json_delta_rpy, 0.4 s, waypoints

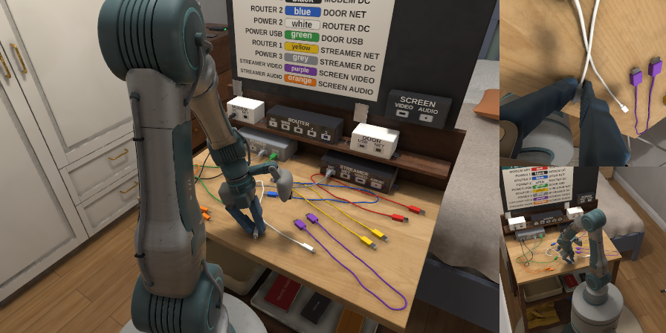R 356 0 19, 1 -29 -96, 26 -92 28, 11. Base. Camera -217 -268 645, 74 37 -56, 42 -91 -5

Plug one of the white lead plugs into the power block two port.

{"arm": {"position": {"x": 28.0, "y": 18.3, "z": 63.0}, "rotation": {"roll": -0.9, "pitch": 0.6, "yaw": -25.7}, "grip": 0.07}}
